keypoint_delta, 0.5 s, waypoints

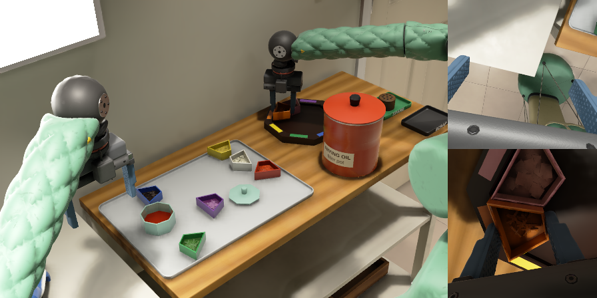R 137 930 1555, 0 100 0, 97 0 -24, 48. L -248 663 801, 0 100 0, 75 0 66, 110. Camera 982, -3 57 82, 100 5 0

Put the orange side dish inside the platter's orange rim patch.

R500510501507500497495500500 L500500500500500499500500499
